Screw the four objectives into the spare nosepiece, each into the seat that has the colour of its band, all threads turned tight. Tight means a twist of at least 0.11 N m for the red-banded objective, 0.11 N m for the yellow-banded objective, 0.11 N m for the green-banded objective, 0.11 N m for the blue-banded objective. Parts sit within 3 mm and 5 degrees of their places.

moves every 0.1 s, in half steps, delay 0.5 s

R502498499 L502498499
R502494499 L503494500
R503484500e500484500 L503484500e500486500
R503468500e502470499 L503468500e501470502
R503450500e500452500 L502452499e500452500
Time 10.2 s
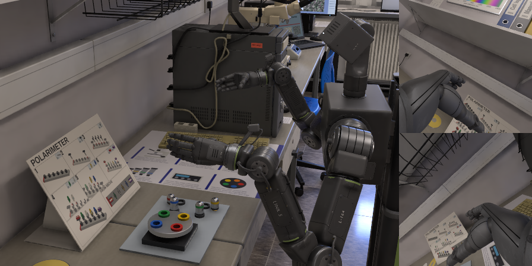C521 R527629704438515423423506563081t513490603i518589604m503590605r489590602l476588586e613685729 L493624561442511580579531553081t513510603i518411604m503411605r489410602l476412586e573694530

R503438498e496440505 L503438498e493442498
R502436499e495438506 L502436499e492440496
R502438499e496440505 L502436499e492440496
R503442500e498444501 L503442500e497444500
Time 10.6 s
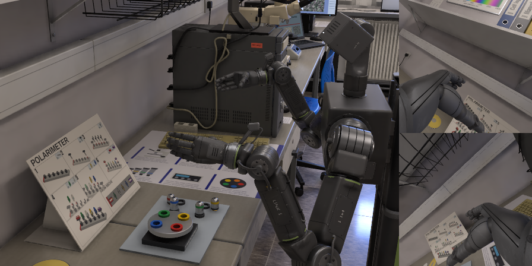C521 R527628704438516423423506563081t513490603i518589604m503590605r489590602l476588586e613685729 L493623561442511580579531553081t513510603i518411604m503411605r489410602l476412586e572693530

R503446500e499448498 L503446500e501446502
R503446500e499448498 L503446500e501448502
R502446499e500448500 L502446499e501448502
R502444499e500446500 L502444499e500446500
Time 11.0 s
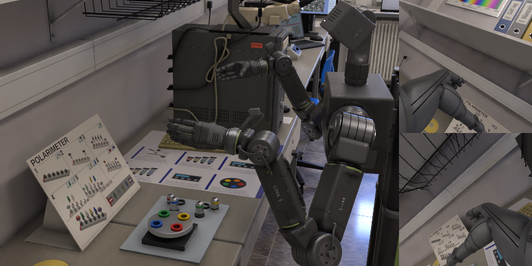C521 R527618704438515423423506563081t513490603i518589604m503590605r489590602l476588586e613675730 L493613561442511580579531553081t513510603i518411604m503411605r489410602l476412586e572684529

R502446499e502446499 L502446499e501446502
R503454498e505452494 L504454499e508452504
R504468499e507466490 L504468499e512464506
Re505484494
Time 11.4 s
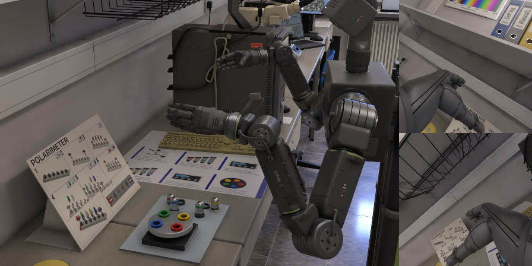C521 R527609704438516423423506563081t513490603i518589604m503590605r489590602l476588586e612666730 L493604561442511580579531553081t513510603i518411604m503411605r489410602l476412586e572675529

R503494500
hold
hold
hold
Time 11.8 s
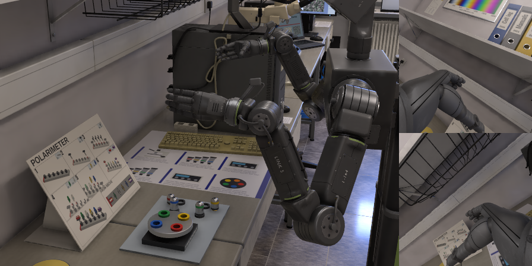C521 R527601704438515423423506563081t513490603i518589604m503590605r489590602l476588586e613657730 L493596561442511580579531553081t513510603i518411604m503411605r489410602l476412586e572666530

hold
hold
B499501493
B497504479
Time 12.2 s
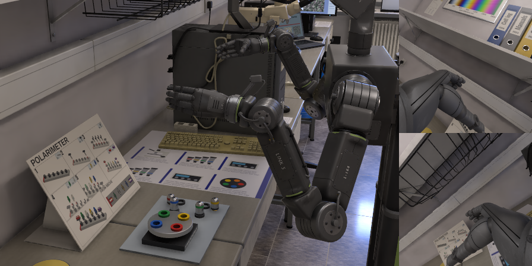C521 R527599704438515423423506563081t513490603i518589604m503590605r489590602l476588586e613655729 L493594561442511580579531553081t513510603i518411604m503411605r489410602l476412586e573664530

B494508462
B492511448
B490514437
B489515429
B488516426
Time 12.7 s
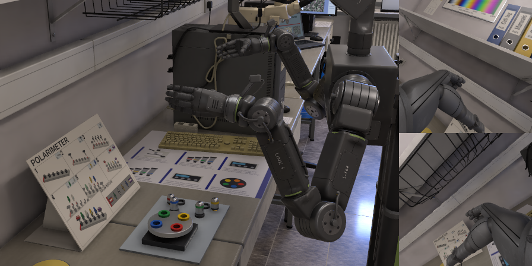C521 R528599705437515424424506564081t513490603i518589604m503590605r489590602l476588586e614655729 L493594562443511581580531552081t513510603i518411604m503411605r489410602l476412586e572663530

B489516427
B490515432
B491513440
B493510453
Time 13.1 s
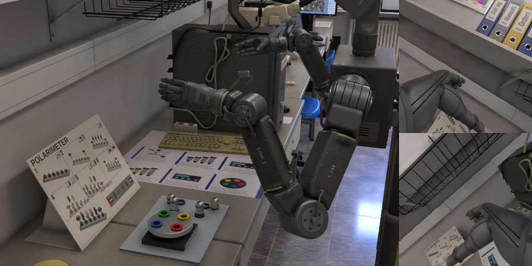C521 R545599713426515435435506575081t513490603i518589604m503590605r489590602l476588586e631655725 L488594578456511589587531539081t513510603i518411604m503411605r489410602l476412586e563663533

B495506468
B498503485
hold
hold
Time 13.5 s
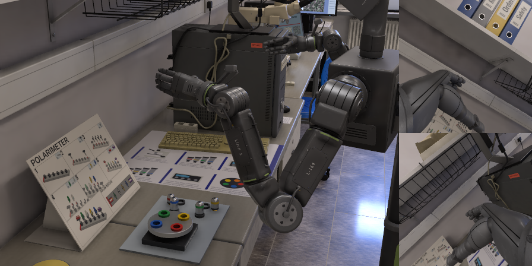C521 R569599720414515451451506587081t513490603i518589604m503590605r489590602l476588586e656655713 L486594599475511596593531520081t513510603i518411604m503411605r489410602l476412586e550663541

hold
hold
hold
hold
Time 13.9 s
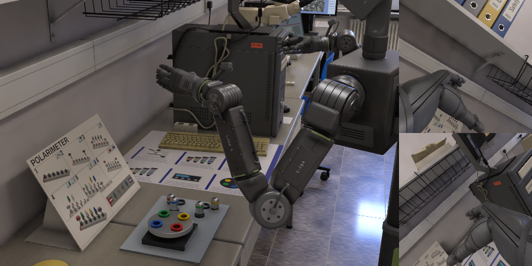C521 R579599722411515458459506591081t513490603i518589604m503590605r489590602l476588586e668655706 L486594608483511598594531513081t513510603i518411604m503411605r489410602l476412586e544663545

hold
hold
hold
Li501500500r500513501l500504502
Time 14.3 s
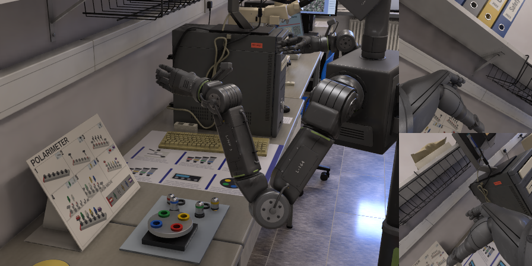C521 R579599722411515458458506591081t513490603i518589604m503590605r489590602l476588586e667655706 L486594608483511598594531513081t513510603i518411604m503411605r489410602l476412586e544663545

Li502500500m501500500r500537494l502524506
Lm502500500r502553471l505549493
Lr502542456l506551470
Ll504531460
hold
Ll500500489
